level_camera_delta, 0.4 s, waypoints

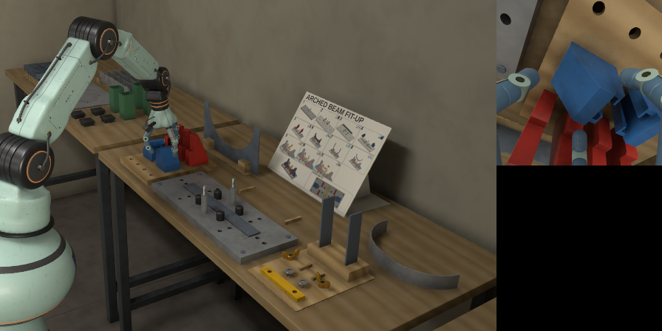R -247 753 1856, 13 99 8, -56 0 83, 89, tips 0 -52 147, 45 27 147, -45 27 147. Base. Camera 1706, 1 40 92, 100 -4 0

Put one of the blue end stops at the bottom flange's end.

R501540499499500500488t500505500i494496500m506496500
